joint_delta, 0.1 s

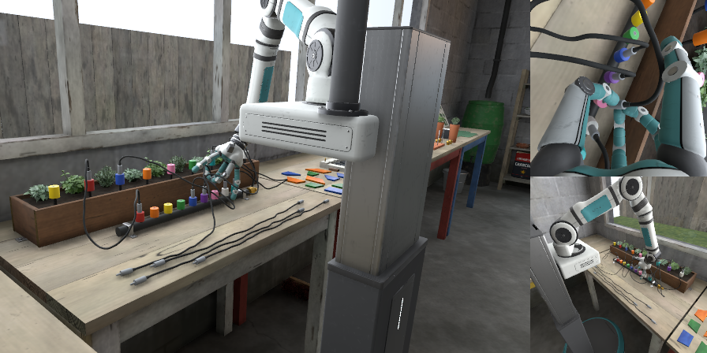R joints 28 56 105 61 44 -63, 539 -81 91, 21 58 -79, 94 -33 0, 10, tips 0 -12 132, 90 -29 145, 6 11 133, -7 11 134, -89 -29 145. Torso joints 872. Base. Camera -383 826 455, 59 -77 -25, -78 -62 5

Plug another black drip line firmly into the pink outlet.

R504506499512506489490t500506496i500500500m498494496r504492494l500500500 B500500500
